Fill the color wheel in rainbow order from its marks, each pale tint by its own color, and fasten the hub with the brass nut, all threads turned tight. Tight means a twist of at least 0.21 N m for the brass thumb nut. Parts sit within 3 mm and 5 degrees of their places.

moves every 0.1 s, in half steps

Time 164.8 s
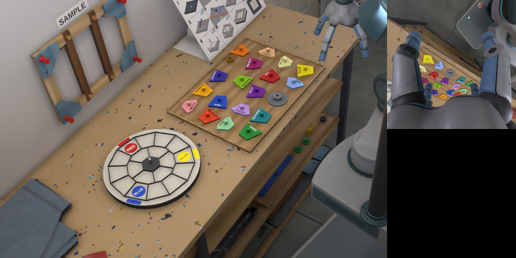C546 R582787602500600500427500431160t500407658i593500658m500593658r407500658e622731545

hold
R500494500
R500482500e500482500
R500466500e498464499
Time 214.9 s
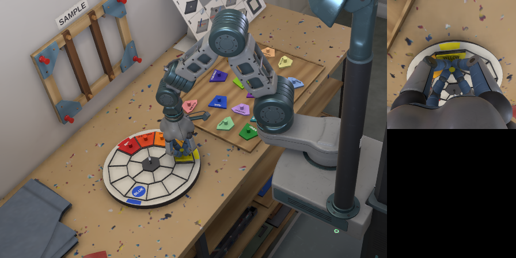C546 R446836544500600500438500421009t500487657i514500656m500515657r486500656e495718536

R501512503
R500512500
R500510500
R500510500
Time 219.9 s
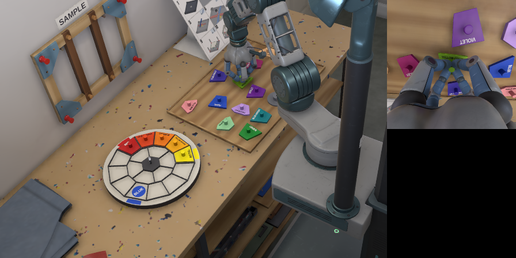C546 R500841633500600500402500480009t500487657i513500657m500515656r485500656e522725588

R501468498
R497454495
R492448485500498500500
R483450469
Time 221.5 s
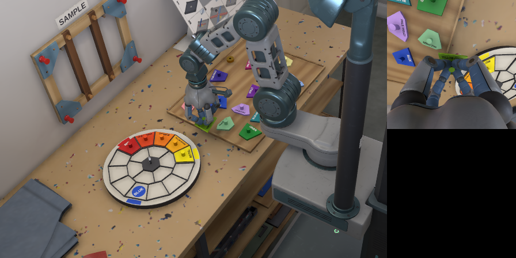C546 R465827566500600501410501457009t500487657i513500657m500515656r485500656e513713543

R440500386498486499500
R439500388497486501500
R443500391499488502500
R446502399500488500500
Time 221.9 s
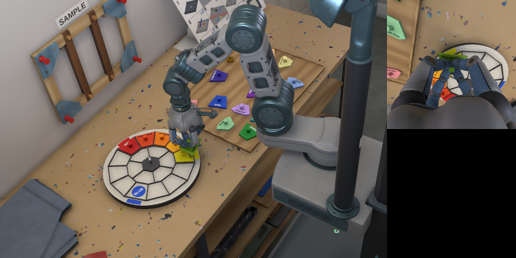C546 R454827545500600501414500449009t500487657i513500657m500515656r485500656e506714533

R458512415498490499500
R466522436497492501500
R479528462499494502500
R490530480
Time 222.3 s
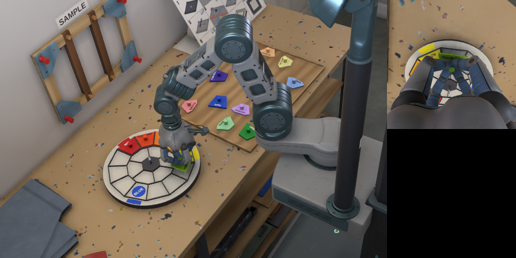C546 R446831530500600500417500444009t500487657i513500657m500515656r485500656e498716527

R496526492
R500520500
R502512501
R502506501
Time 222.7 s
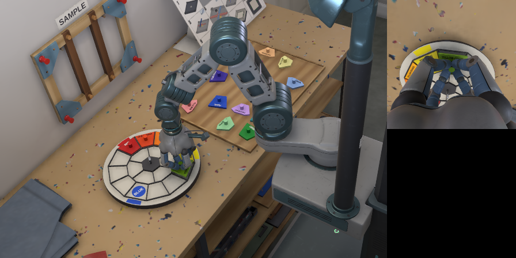C546 R446836529500600500417500444009t500487657i513500657m500515656r485500656e494717526

R500502500
hold
hold
R502504501
R504508501
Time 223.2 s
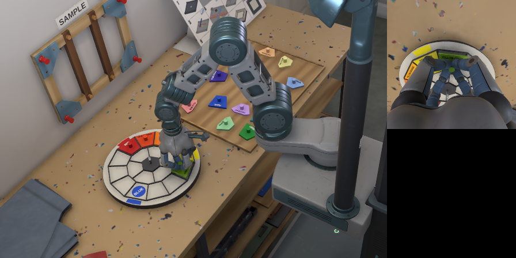C546 R446836529500600500417500444009t500487657i513500657m500515656r485500656e494717526

R504510501
R502512501
R500512500
R499510502
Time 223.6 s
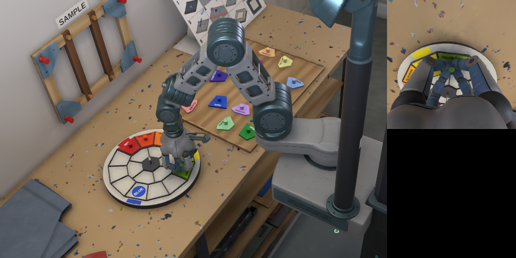C546 R446838529500600500417500444009t500487657i513500657m500515656r485500656e492718526

hold
hold
R500502500t500504498i493501497m499491496r507501497
R500498500t500501500i498500499m500497499r503500499
R500490500t500499500i501500500m500501500r499500500
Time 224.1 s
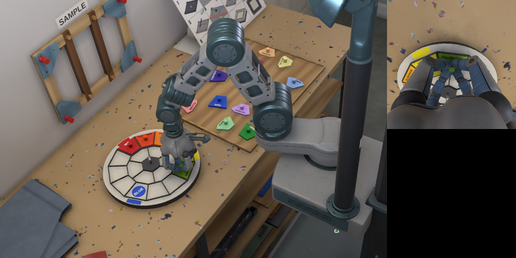C546 R446839529500600500417500444010t500487657i514500657m500516657r485500657e492718527

R500480500t500497500i503500500m500503500r497500500
R500466500t500495500i505500500m500505500r495500500
R503456503t500483500i516500500m500516500r484500500
R513462511t500485500m500513500r486500500
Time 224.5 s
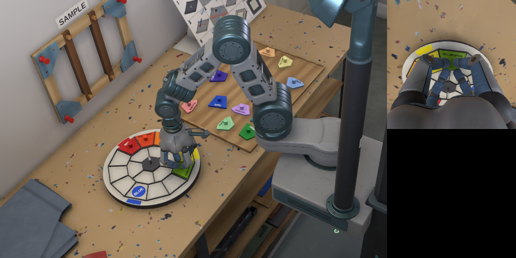C546 R446833530500600500417500444018t500482657i518500657m500520657r481500657e497716526

R527474519t500490500i510500500m500508500r491500500
R548488532
R567496545
R587500557
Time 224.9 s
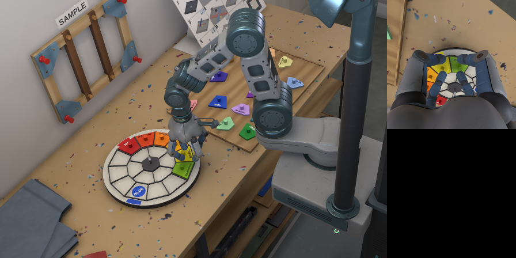C546 R456829536500600500417500444042t500469657i530500657m500530657r470500657e507713529

R592500561
R567500547e556494541
R538500527e538498558
R524500516e526500548
